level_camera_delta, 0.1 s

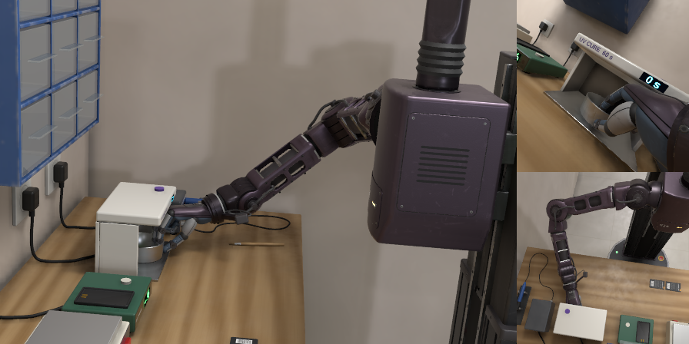R -151 567 1419, -47 82 -32, -82 -54 -18, 1, tips 13 33 104, 20 47 105, 5 46 106, -8 35 50, -18 34 45. Camera 594, 2 27 96, 100 -7 0

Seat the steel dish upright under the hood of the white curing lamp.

R501499500500500501508t500495500i500505500m500505500r500500500l500500500
